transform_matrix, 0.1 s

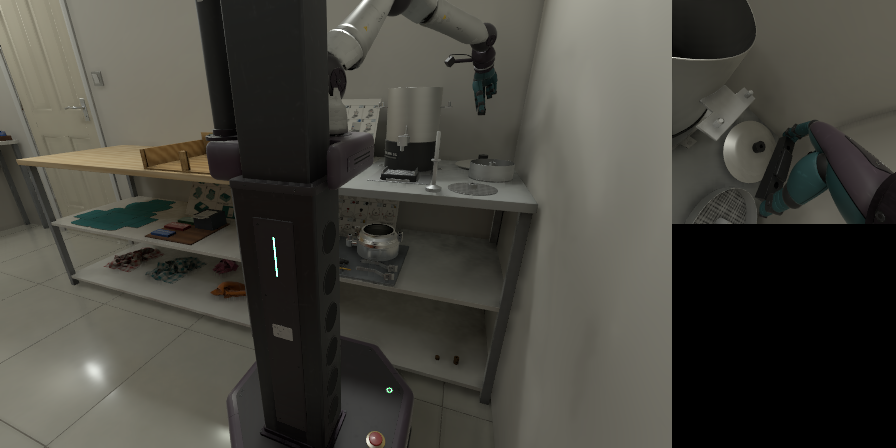R 700 -342 1007, 0 -21 -98, 100 1 0, 96, tips 15 -9 124, 24 103 125, 7 102 125, -10 43 56, -22 42 51. Base. Camera -594 -298 1044, 86 35 -37, 37 -93 -2
matrix: -0.007 1.000 0.002 0.700 0.978 0.007 -0.209 -0.342 -0.209 0.001 -0.978 1.007; gripper: 0.096; thumb: 0.015 -0.009 0.124; index: 0.024 0.103 0.125; middle: 0.007 0.102 0.125; ring: -0.010 0.043 0.056; little: -0.022 0.042 0.051
base: 0.000 0.000 0.000

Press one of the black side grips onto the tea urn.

matrix: -0.002 1.000 -0.005 0.705 0.979 0.001 -0.204 -0.287 -0.204 -0.005 -0.979 1.053; gripper: 0.082; thumb: 0.016 0.017 0.127; index: 0.023 0.090 0.128; middle: 0.006 0.090 0.125; ring: -0.010 0.042 0.056; little: -0.021 0.041 0.052
